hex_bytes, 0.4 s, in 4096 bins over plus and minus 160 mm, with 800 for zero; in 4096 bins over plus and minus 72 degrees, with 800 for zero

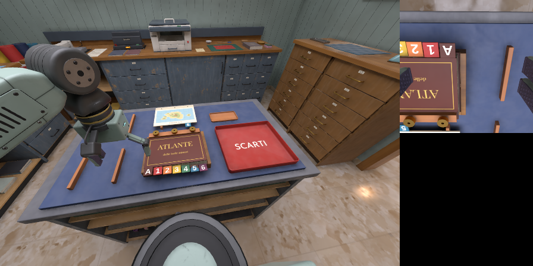R -218 326 227, 0 100 0, -99 0 -16, 120. Base. Camera 1350, 0 71 71, 100 0 0

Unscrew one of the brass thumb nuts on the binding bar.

4F370C85D8038038C35E8800800800
